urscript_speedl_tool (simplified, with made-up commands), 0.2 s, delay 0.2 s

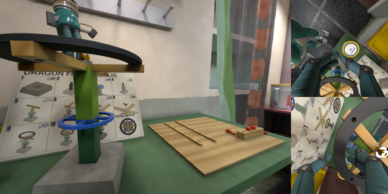R -221 -61 331, 6 100 -7, 74 -9 -67, 38, tips 0 -28 146, 12 26 147, -12 27 147. L -297 -142 22, 0 100 0, -83 0 56, 3, tips 0 11 145, 12 -9 146, -12 -9 146. Base. Head -40 6. Camera 231, 0 10 99, 100 0 0

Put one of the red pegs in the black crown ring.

right: speedl(in_tool([0.031, 0.052, -0.096, 0.02, -0.02, 0.09]), a=5)
right: rq_move(201)
right: set_thumb([0.000, 0.015, 0.000])
right: set_index([0.000, -0.012, 0.000])
right: set_middle([0.000, -0.013, 0.000])
left: speedl(in_tool([0.000, 0.000, 0.000, 0.00, 0.00, 0.00]), a=5)
left: rq_move(249)
left: set_thumb([0.000, 0.000, 0.000])
left: set_index([0.000, 0.000, 0.000])
left: set_middle([0.000, 0.000, 0.000])
set_base([0.000, 0.000, 0.00])
set_head([0.00, 0.00])
